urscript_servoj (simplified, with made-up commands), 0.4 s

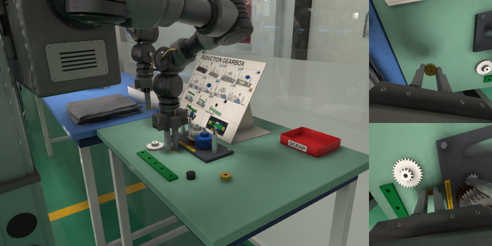R joints 83 -5 -120 105 -63 -14 -67, 362 -11 815, 0 0 -100, 100 -9 0, 15. L joints 92 34 -116 121 -67 -11 145, 422 234 893, 0 0 -100, -49 -87 0, 28. Torso joints 786. Base. Camera -143 -775 1220, 56 76 -33, 80 -60 -5
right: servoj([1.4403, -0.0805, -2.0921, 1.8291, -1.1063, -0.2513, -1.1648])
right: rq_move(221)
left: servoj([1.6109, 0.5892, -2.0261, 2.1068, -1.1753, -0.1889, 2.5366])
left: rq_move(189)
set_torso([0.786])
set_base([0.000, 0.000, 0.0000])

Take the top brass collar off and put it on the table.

right: servoj([1.4401, -0.0808, -2.0921, 1.8277, -1.1060, -0.2509, -1.1658])
right: rq_move(186)
left: rq_move(255)
set_base([0.000, 0.000, 0.0003])
